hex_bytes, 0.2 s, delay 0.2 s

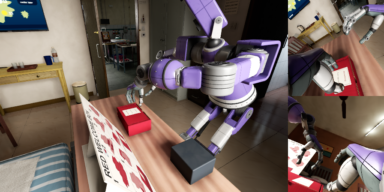R -11 357 844, -67 42 -61, -43 -89 -14, 60, tips 15 9 124, 22 84 125, 4 85 125, -12 85 122. L -49 367 701, 0 100 -1, 65 -1 -76, 46, tips 15 -17 125, 21 -78 125, 4 -79 126, -12 -77 122. Base. Camera 1254, -1 43 90, 100 2 0

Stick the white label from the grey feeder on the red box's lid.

80080080080080080060E8008008008008008008008008008008008007B58B877180B7FB7CC84E800800800800800800800800800800800800800800800
